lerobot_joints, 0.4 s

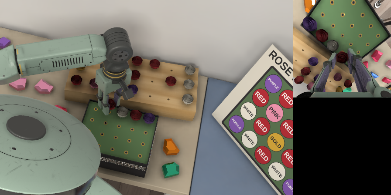R joints -82 108 72 121 65 95 70, 588 109 117, 0 0 -100, -92 40 0, 31. Torso joints 534. Base. Camera -137 -300 1261, 56 23 -79, 54 -83 13
{"j1.pos": -82.0, "j2.pos": 107.8, "j3.pos": 71.8, "j4.pos": 121.2, "j5.pos": 65.3, "j6.pos": 95.4, "j7.pos": 70.1, "grip.pos": 26, "t1.pos": 534.2, "forward.pos": 0.0, "left.pos": 0.0, "turn_left.pos": 0.0}

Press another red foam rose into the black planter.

{"j1.pos": -82.0, "j2.pos": 106.3, "j3.pos": 74.3, "j4.pos": 123.0, "j5.pos": 67.9, "j6.pos": 93.6, "j7.pos": 69.5, "grip.pos": 19, "t1.pos": 534.1, "forward.pos": -0.1, "left.pos": 0.1, "turn_left.pos": 0.0}
